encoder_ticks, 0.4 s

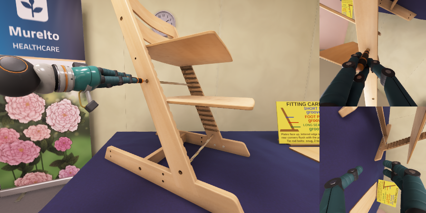R joints 1 91 -14 119 35 -17 51, 484 -388 222, 83 25 -49, 47 15 87, 46, tips 0 -32 145, 12 31 147, -12 32 146. L joints 95 76 -104 112 131 34 -102, 610 165 391, 84 -54 2, 51 79 -35, 0, tips 0 -7 148, 12 -34 158, -12 -13 157. Torso joints 485. Base. Head 5 7. Camera 199 9 364, 99 9 -13, 9 -100 0
2061,3086,1885,3400,2445,1859,2628,46,0,-32,145,12,31,147,-12,32,146,3134,2912,870,3318,3542,2434,886,0,0,-7,148,12,-34,158,-12,-13,157,485,0,0,2048,2109,2131

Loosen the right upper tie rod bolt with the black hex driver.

2065,3086,1881,3398,2447,1860,2626,46,0,-32,145,12,31,147,-12,31,146,3133,2903,874,3313,3557,2439,892,0,0,-37,124,12,30,137,-12,-29,158,485,0,0,2048,2108,2131
